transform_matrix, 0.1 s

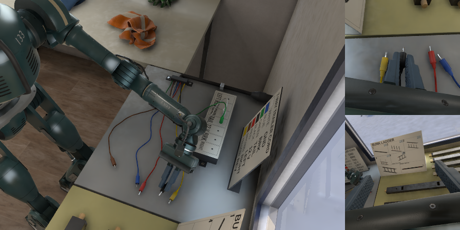R 369 -453 433, 89 30 -34, 28 -96 -9, 110. L 603 34 42, -5 -76 -65, -99 11 -6, 11. Base. Camera 806 -364 919, -28 58 -77, 87 48 4
right matrix: 0.350 0.281 0.893 0.369 0.012 -0.955 0.296 -0.453 0.937 -0.093 -0.338 0.433; gripper: 0.110
left matrix: -0.117 -0.992 -0.045 0.603 -0.637 0.110 -0.763 0.034 0.762 -0.060 -0.645 0.042; gripper: 0.011
base: 0.000 0.000 0.000

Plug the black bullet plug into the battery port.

left matrix: -0.298 -0.953 -0.045 0.608 -0.714 0.254 -0.652 0.057 0.633 -0.163 -0.757 0.069; gripper: 0.000
